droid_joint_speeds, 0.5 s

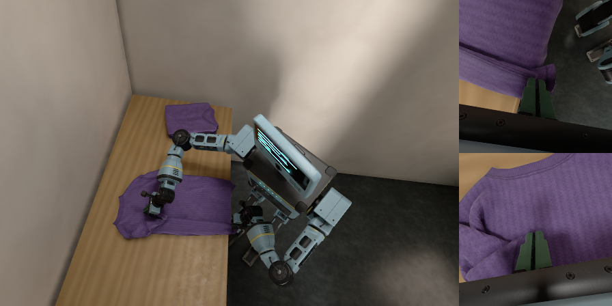R joints 84 63 -80 99 40 -73 -89, 546 -455 34, 38 -37 -85, -70 -71 -1, 3. L joints 95 6 -109 126 45 -81 -9, 259 -54 26, 19 -23 -95, -67 68 -30, 3. Torso joints 428. Base. Camera 836 125 1436, -52 -30 -80, -66 73 16

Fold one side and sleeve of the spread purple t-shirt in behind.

[0.00, 0.00, 0.00, 0.00, 0.00, 0.00, 0.00, 0.64, 0.00, 0.00, 0.00, 0.00, 0.00, 0.00, 0.00, 1.00, 0.000, 0.000, 0.000, 0.000]
